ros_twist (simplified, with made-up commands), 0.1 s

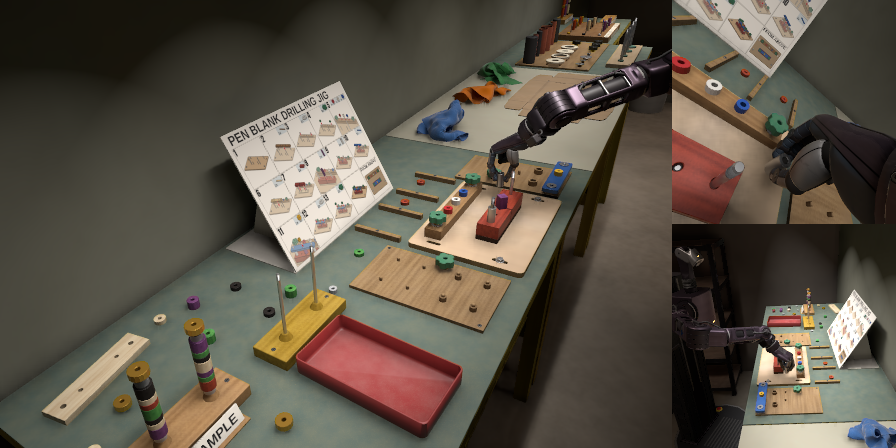R 573 -128 51, -1 0 -100, 99 13 -1, 9, tips 12 28 104, 20 50 105, 5 49 105, -8 36 47, -18 34 43. Base. Camera -35 866 588, 67 -54 -51, -65 -76 -5

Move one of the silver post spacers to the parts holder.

twist: {linear: {x: -0.001, y: -0.004, z: -0.067}, angular: {x: 0.00, y: 0.00, z: 0.00}}
gripper: {position: 0.000}
thumb: {thumb_x: 0.000, thumb_y: 0.000, thumb_z: 0.000}
index: {index_x: 0.000, index_y: 0.000, index_z: 0.000}
middle: {middle_x: 0.000, middle_y: 0.000, middle_z: 0.000}
ring: {ring_x: -0.009, ring_y: 0.009, ring_z: -0.009}
little: {little_x: 0.000, little_y: 0.000, little_z: 0.000}
cmd_vel: {linear: {x: 0.000, y: 0.000}, angular: {z: 0.00}}
